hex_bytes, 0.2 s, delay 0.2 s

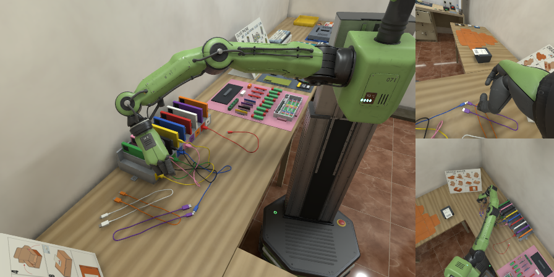R -123 569 565, 28 95 13, 35 2 -94, 13, tips 17 27 106, 18 67 108, 7 44 74, -10 40 66. Base. Camera 789, -2 63 78, 100 2 0

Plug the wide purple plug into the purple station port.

7B08068F8800800800DCC800800800800800800800800800800800800800800800
